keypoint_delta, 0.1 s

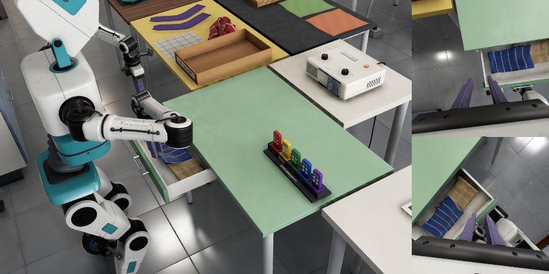R -299 1162 1287, 4 100 1, -47 3 -88, 26. L -399 1133 1660, 3 100 1, 45 0 -89, 43. Base. Camera 1999, -6 65 76, 100 9 0

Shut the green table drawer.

R453520533510499497492501509 L479459528504500481486500516
